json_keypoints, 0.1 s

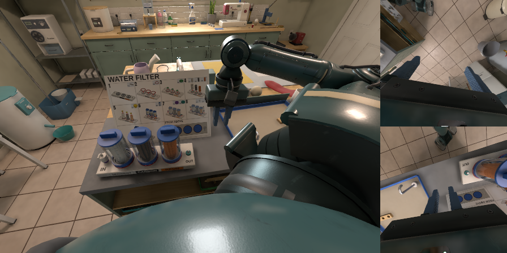R 256 -367 1080, -6 7 -100, 63 78 2, 24. L 330 419 1207, 0 0 -100, 0 100 0, 110. Base. Head -45 46. Camera 86 -57 1403, 49 -49 -72, -71 -71 0
{"right": {"points": [262.3, -376.3, 1199.1, 241.6, -384.5, 1079.1, 269.6, -350.0, 1080.1]}, "left": {"points": [330.0, 419.0, 1326.8, 330.0, 483.9, 1206.7, 330.2, 353.9, 1206.9]}, "base": [0.0, 0.0, 0.000], "head": [-0.784, 0.798]}

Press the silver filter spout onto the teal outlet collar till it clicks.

{"right": {"points": [226.1, -416.0, 1190.3, 207.0, -425.1, 1070.1, 237.3, -392.6, 1071.1]}, "left": {"points": [330.0, 418.9, 1326.2, 330.0, 483.9, 1206.2, 330.2, 353.9, 1206.3]}, "base": [-0.1, -0.1, 0.000], "head": [-0.782, 0.798]}
